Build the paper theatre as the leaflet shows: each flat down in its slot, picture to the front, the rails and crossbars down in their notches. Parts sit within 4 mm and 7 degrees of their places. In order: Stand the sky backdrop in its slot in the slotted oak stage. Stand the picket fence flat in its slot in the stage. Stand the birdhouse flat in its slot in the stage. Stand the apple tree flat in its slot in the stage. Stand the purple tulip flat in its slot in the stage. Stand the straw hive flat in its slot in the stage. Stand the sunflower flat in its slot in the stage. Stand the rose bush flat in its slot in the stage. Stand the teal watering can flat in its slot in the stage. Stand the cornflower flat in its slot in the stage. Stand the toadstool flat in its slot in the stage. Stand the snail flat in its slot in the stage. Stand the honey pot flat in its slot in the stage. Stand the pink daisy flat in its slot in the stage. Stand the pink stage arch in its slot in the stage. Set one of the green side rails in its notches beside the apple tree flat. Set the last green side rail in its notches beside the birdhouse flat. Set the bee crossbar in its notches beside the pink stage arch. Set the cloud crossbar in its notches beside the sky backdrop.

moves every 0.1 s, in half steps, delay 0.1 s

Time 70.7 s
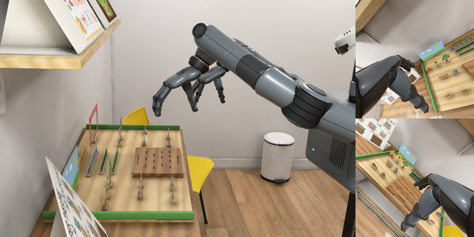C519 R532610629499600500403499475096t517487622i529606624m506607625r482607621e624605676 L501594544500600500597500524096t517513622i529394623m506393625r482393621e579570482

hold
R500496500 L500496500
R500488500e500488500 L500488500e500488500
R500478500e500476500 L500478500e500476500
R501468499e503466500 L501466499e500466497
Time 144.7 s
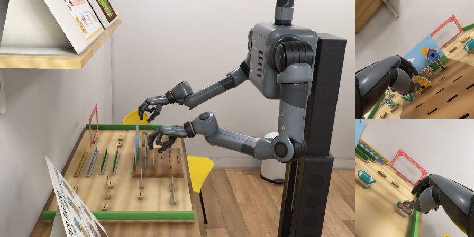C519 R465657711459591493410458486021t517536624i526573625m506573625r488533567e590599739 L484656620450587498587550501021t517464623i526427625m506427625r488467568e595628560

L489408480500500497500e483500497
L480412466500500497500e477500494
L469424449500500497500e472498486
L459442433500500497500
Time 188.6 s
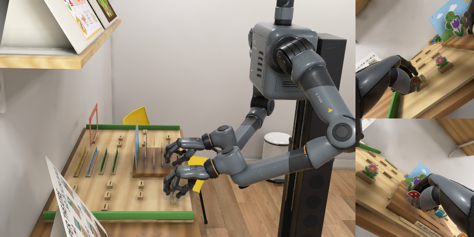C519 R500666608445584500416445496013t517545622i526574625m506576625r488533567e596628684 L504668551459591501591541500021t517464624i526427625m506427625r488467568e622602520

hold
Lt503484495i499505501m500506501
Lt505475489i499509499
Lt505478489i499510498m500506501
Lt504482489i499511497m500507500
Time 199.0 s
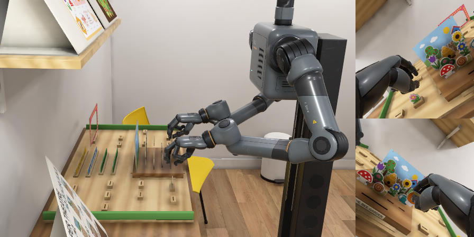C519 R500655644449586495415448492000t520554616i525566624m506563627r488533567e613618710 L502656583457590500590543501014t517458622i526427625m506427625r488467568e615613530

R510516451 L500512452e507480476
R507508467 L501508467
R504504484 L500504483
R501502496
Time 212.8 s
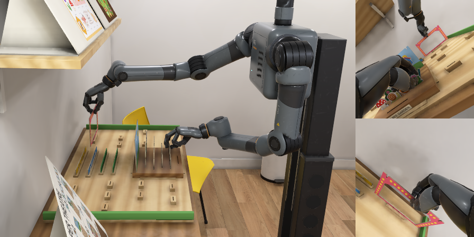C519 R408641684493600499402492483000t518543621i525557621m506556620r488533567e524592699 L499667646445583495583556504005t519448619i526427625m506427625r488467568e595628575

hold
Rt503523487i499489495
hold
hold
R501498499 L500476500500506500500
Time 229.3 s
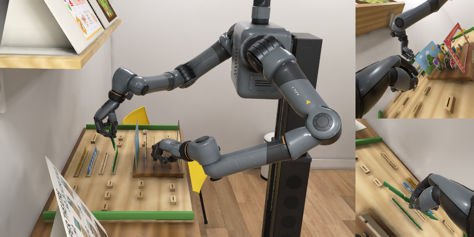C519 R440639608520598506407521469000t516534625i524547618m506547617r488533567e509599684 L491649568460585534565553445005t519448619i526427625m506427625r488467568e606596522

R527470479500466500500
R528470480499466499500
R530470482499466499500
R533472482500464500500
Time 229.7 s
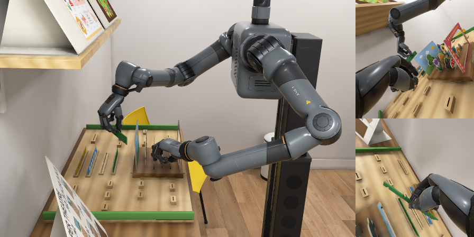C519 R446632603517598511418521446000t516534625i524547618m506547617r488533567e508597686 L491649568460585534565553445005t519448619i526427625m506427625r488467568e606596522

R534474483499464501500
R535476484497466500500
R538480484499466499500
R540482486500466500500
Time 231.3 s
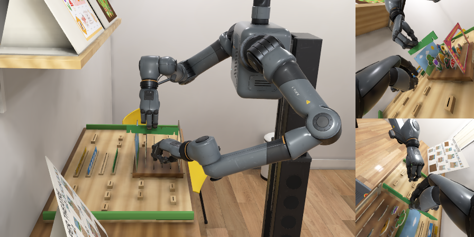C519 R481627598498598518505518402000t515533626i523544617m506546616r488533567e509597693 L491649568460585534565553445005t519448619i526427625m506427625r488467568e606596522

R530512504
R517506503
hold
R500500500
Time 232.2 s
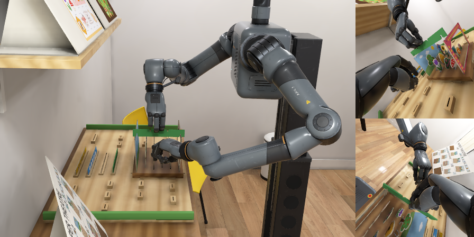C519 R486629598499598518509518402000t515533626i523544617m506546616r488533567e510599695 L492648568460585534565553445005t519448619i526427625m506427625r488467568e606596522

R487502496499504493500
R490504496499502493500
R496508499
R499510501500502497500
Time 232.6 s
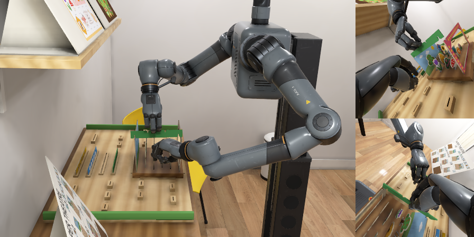C519 R484630597505598517508517402000t515533626i523544617m506546616r488533567e510599693 L491649568460585534565553445005t519448619i526427625m506427625r488467568e606596522

R500512503
R500512500
R500512500
R501510499
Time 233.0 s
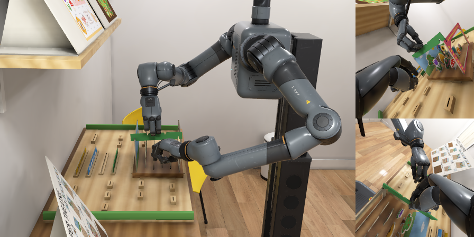C519 R484632597506598517507517402000t515533626i523544617m506546616r488533567e511599693 L491648568460585534565553445005t519448619i526427625m506427625r488467568e606596522

R506506500
R510504501
R511502503
R513500501
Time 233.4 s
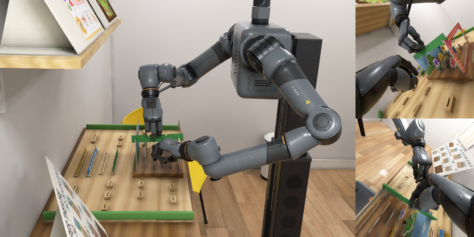C519 R485634597506598517507517402000t515533626i523544617m506546616r488533567e511600694 L491649568460585534565553445005t519448619i526427625m506427625r488467568e606596522

R511500500500500503500
R507504501500500506500
R504506501500498508500
R501506501
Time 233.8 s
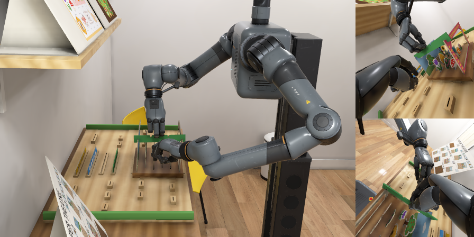C519 R487634598503598517507517402000t515533626i523544617m506546616r488533567e512601695 L491649568460585534565553445005t519448619i526427625m506427625r488467568e606596522

R497508500500500503500
R496508499
R496508499500500503500
hold
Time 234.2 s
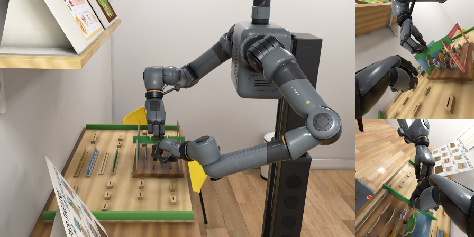C519 R486636597500599517507517402000t515533626i523544617m506546616r488533567e513601695 L491649568460585534565553445005t519448619i526427625m506427625r488467568e606596522

R499502501500500500500
hold
hold
Rt501491500i500506504m500509506
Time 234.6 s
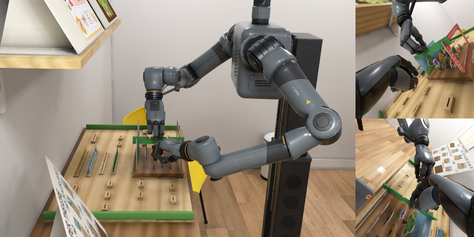C519 R486636597500599517507517402000t515533626i523544617m506546616r488533567e513601695 L492648568460585534565553445005t519448619i526427625m506427625r488467568e606596522

R501502501t504490500i501511505m500510506
Rt505491499i501511505m500510506
Rt502490499i501511504m500509505
R500500500t498499499i500506503m500504503
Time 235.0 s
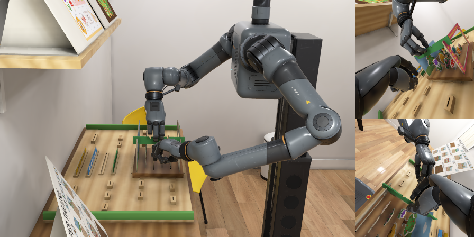C519 R486636598500599517507517402015t519524625i524555622m506556622r488533567e513601695 L491649568460585534565553445005t519448619i526427625m506427625r488467568e606596522

Rt497504499
Rt498506499
Rt500505499
hold
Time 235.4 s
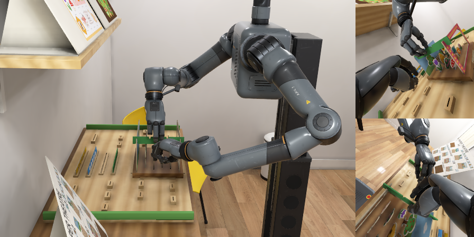C519 R486637598500599517507517402017t517526624i525559625m506559625r488533567e513601695 L491648568460585534565553445005t519448619i526427625m506427625r488467568e606596522

hold
R500478500500512500500t500501500
R497456500500524500500
R489446503500530500500
R480448506501532499500
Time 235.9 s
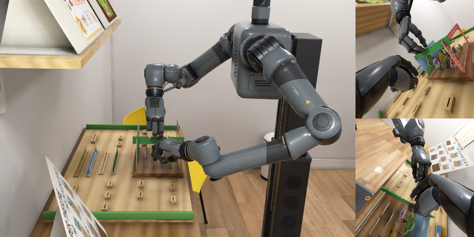C519 R486632598501599517498517401015t517528624i525559625m506559625r488533567e512601695 L491649568460585534565553445005t519448619i526427625m506427625r488467568e606596522

R465460510501534499500
R449474514501534501500
R441488517501534501500
R439498518501534499500
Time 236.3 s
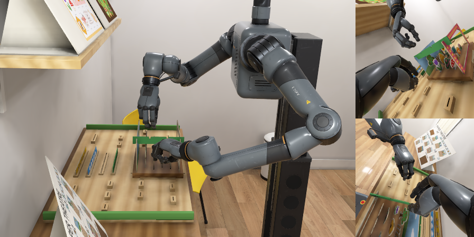C519 R479623600506598517474517405015t517528624i525559625m506559625r488533567e511599695 L492649568460585534565553445005t519448619i526427625m506427625r488467568e606596522

R441506520501534499500
R442512521501532501500
R445518521501532501500
R448526521501534501500
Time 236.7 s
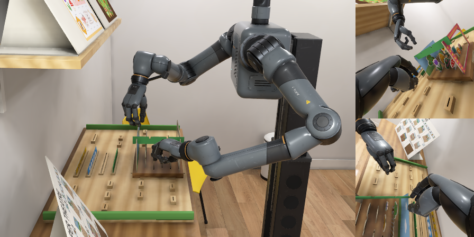C519 R466624604511598515451518415015t517528624i525559625m506559625r488533567e510598695 L491649568460585534565553445005t519448619i526427625m506427625r488467568e606596522

R452532523501534501500
R458538523500532500500
R460544523500534500500
R465546521501534501500
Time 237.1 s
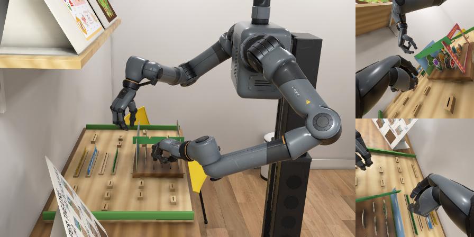C519 R455631608515598512431519430015t517528624i525559625m506559625r488533567e511600695 L491649568460585534565553445005t519448619i526427625m506427625r488467568e606596522

R470548521501534501500
R475552523501532501500
R477554523501532501500
R480554523501534501500
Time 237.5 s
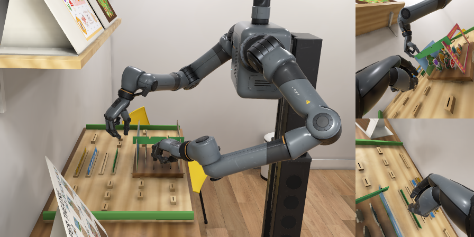C519 R448641613517598509416520450015t517528624i525559625m506559625r488533567e514603694 L491649568460585534565553445005t519448619i526427625m506427625r488467568e606596522

R480556523500534500500
R482556521500532500500e510512493
R483554523501532501500
R482548521501530501500
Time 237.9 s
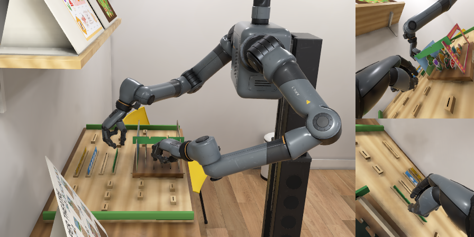C519 R444653618520598505406520473015t517528624i525559625m506559625r488533567e517606692 L491649568460585534565553445005t519448619i526427625m506427625r488467568e606596522

R486540517501524501500
R492528511501518501500
R497514506500510500500
R499504501
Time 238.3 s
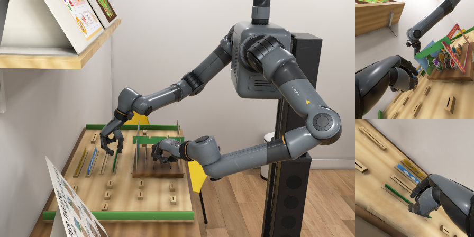C519 R440662621520598502402520491015t517528624i525559625m506559625r488533567e518608689 L491649568460585534565553445005t519448619i526427625m506427625r488467568e606596522

hold
hold
R500508500
R497518500
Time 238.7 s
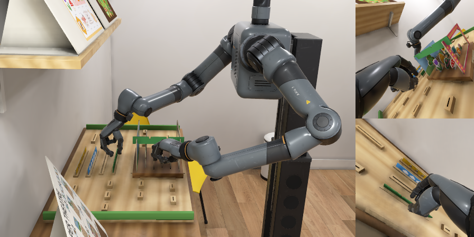C519 R440663621520598501402520493015t517528624i525559625m506559625r488533567e518608689 L491649568460585534565553445005t519448619i526427625m506427625r488467568e606596522

R497524500
R499522499
R500520500
R501516501
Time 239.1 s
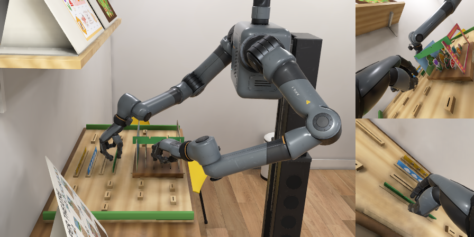C519 R440668621520598501402520493015t517528624i525559625m506559625r488533567e519609688 L491649568460585534565553445005t519448619i526427625m506427625r488467568e606596522

hold
R500502500
hold
hold
Rt500507500i499491498m500492497
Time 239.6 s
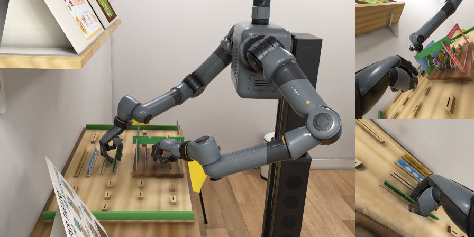C519 R440669621520598501402520493015t517528624i525559625m506559625r488533567e519609687 L491649568460585534565553445005t519448619i526427625m506427625r488467568e606596522

Rt500510500i499489496m500489495
Rt500509500i499490496m500489494
Ri500494497m500490494
Rt500509499i499492496m500490493
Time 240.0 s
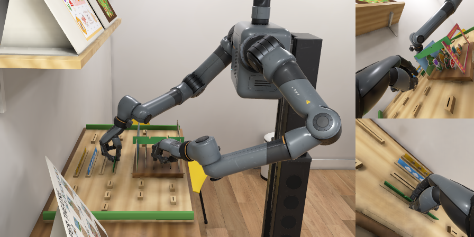C519 R440669621520598501402520493000t517534625i524550622m506549620r488533567e519609687 L491649568460585534565553445005t519448619i526427625m506427625r488467568e606596522

Rt501513497i499491495m500490493
Rt501518495i499490495
Rt502519494i499490494
Rt502520493i499490494
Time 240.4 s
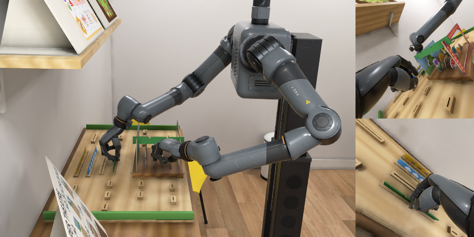C519 R440669621520598501402520493000t516534625i524547620m506548619r488533567e519609687 L491649568460585534565553445005t519448619i526427625m506427625r488467568e606596522

Rt502521493
hold
hold
R499498501500500494500
R499494501500500489500
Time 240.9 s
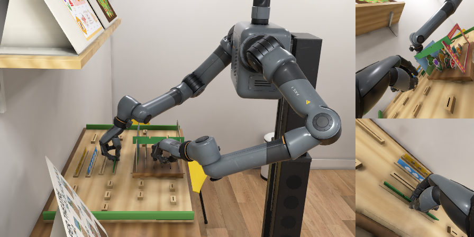C519 R440669621520598501402520493000t516534625i524547620m506548619r488533567e519609687 L491649568460585534565553445005t519448619i526427625m506427625r488467568e606596522

R500474500500500492500
R501450499
R503424500
R506408503e483482520
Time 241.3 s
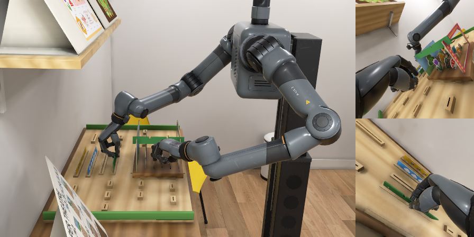C519 R440664621525597501403525493000t516534625i524547620m506548619r488533567e517608687 L491649568460585534565553445005t519448619i526427625m506427625r488467568e606596522

R511402503
R514404503501496499500
R514424503501484499500
R513442501500470500500
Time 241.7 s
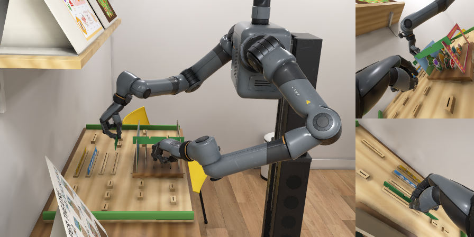C519 R442644622525597502403525491000t516534625i524547620m506548619r488533567e514604691 L491649568460585534565553445005t519448619i526427625m506427625r488467568e606596522

R516454501497466500500
R517456503497466500500
R520460503500464500500
R524460504500464500500
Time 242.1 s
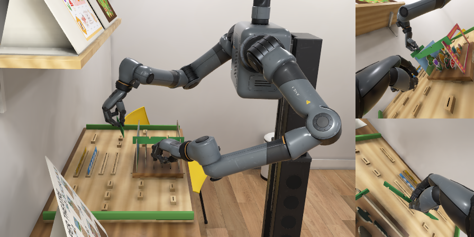C519 R445632623523597506408524469000t516534625i524547620m506548619r488533567e513602696 L491649568460585534565553445005t519448619i526427625m506427625r488467568e606596522

R528462503497466500500
R531466506497466500500
R535470507499464501500
R537474509499466501500
